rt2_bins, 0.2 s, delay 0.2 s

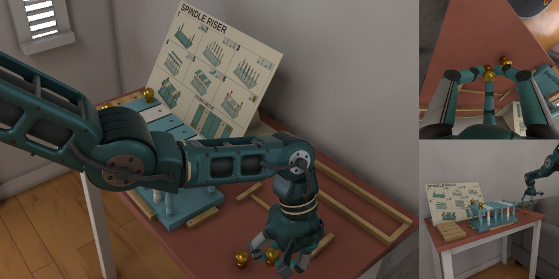R 576 78 70, -16 24 -96, -54 79 29, 22, tips 0 -19 152, 16 9 152, -18 10 152. Base. Camera 371 -430 763, 12 78 -62, 99 -15 1

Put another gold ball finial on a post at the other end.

0 128 128 142 128 128 128 241 128 128 128 128 128 128 128 128 128 128 128 128
